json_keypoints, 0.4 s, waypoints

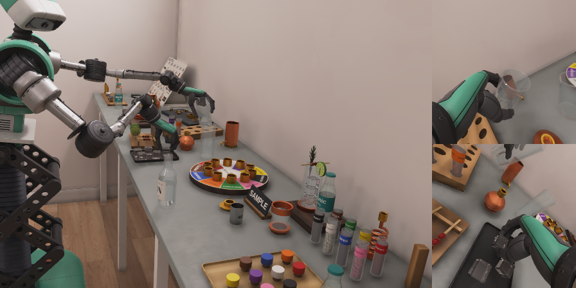R 561 -44 34, 0 0 -100, 100 -5 0, 26, tips 15 26 124, 24 68 125, 6 67 126, -10 40 64, -21 39 58. L 756 63 154, 26 -37 -89, -94 10 -32, 53, tips 14 -13 124, 23 -81 125, 6 -81 126, -10 -43 56, -22 -42 51. Base. Camera 140 -1578 568, 37 88 -30, 93 -36 7
{"right": {"points": [560.5, -44.4, 153.9, 537.5, -43.0, 34.0, 583.5, -45.3, 33.9], "thumb": [15.4, 26.4, 124.4], "index": [23.8, 68.1, 125.3], "middle": [6.5, 66.7, 125.8], "ring": [-9.8, 40.5, 64.0], "little": [-21.3, 39.2, 58.1]}, "left": {"points": [724.7, 107.3, 261.3, 721.9, 66.3, 142.9, 790.5, 59.1, 166.1], "thumb": [14.5, -13.3, 124.5], "index": [23.2, -80.9, 125.3], "middle": [5.9, -81.3, 125.6], "ring": [-10.2, -42.6, 56.0], "little": [-21.9, -41.7, 50.7]}, "base": [0.0, 0.0, 0.000]}

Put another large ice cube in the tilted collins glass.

{"right": {"points": [565.7, -51.5, 201.0, 555.3, -43.7, 80.7, 585.6, -45.0, 81.8], "thumb": [16.2, 40.0, 120.7], "index": [22.7, 59.9, 123.2], "middle": [5.6, 57.5, 122.1], "ring": [-9.8, 40.5, 60.2], "little": [-20.5, 39.6, 54.4]}, "left": {"points": [724.2, 107.3, 262.5, 728.4, 65.6, 146.4, 783.2, 59.9, 165.0], "thumb": [16.7, -45.2, 117.5], "index": [22.8, -65.8, 123.2], "middle": [5.8, -66.1, 122.2], "ring": [-10.6, -42.1, 56.6], "little": [-21.5, -41.7, 50.7]}, "base": [0.0, -0.2, 0.000]}
